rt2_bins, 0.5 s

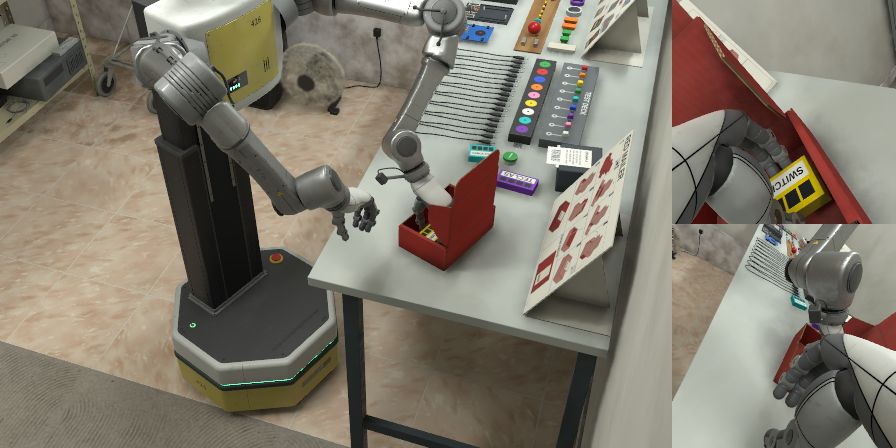R 553 -119 977, 0 0 -100, 1 100 0, 32, tips 15 27 134, 24 74 136, 6 75 135, -11 75 131. L 638 83 868, 0 0 -100, -100 3 0, 43, tips 14 -20 134, 25 -79 135, 6 -80 135, -12 -80 131. Base. Camera 1472 -1158 2240, -51 54 -67, 76 65 -4

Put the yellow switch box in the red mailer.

0 128 128 128 128 128 128 177 128 128 128 128 128 128 128 128 128 128 128 128 128 128 112 128 128 128 185 127 128 128 128 128 128 128 128 128 128 128 128 128 128 128
